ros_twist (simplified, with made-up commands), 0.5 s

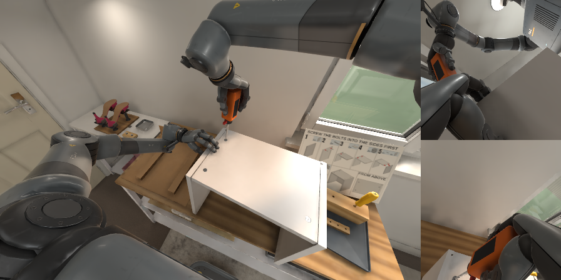R 545 128 1260, 4 -3 -100, 90 -42 5, 35, tips 11 18 122, 25 69 125, 6 72 126, -14 61 121. L 479 174 1078, -12 -88 -46, 9 45 -89, 67, tips 17 -5 124, 27 -89 125, 6 -88 125, -13 -40 67. Base. Head 22 45. Camera 119 30 1532, 66 26 -70, 37 -93 0

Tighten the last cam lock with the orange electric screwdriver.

right_twist: {linear: {x: 0.000, y: 0.000, z: -0.018}, angular: {x: 0.00, y: 0.00, z: 0.00}}
right_gripper: {position: 0.020}
right_thumb: {thumb_x: 0.000, thumb_y: 0.000, thumb_z: 0.000}
right_index: {index_x: 0.000, index_y: 0.000, index_z: 0.000}
right_middle: {middle_x: 0.000, middle_y: 0.000, middle_z: 0.000}
right_ring: {ring_x: 0.000, ring_y: 0.000, ring_z: 0.000}
left_twist: {linear: {x: 0.000, y: 0.000, z: 0.000}, angular: {x: 0.00, y: 0.00, z: 0.00}}
left_gripper: {position: 0.051}
left_thumb: {thumb_x: 0.000, thumb_y: -0.002, thumb_z: 0.000}
left_index: {index_x: 0.000, index_y: 0.000, index_z: 0.000}
left_middle: {middle_x: 0.000, middle_y: 0.000, middle_z: 0.000}
left_ring: {ring_x: 0.000, ring_y: 0.000, ring_z: 0.000}
cmd_vel: {linear: {x: 0.000, y: 0.000}, angular: {z: 0.000}}
head: {pan: 0.00, tilt: 0.00}
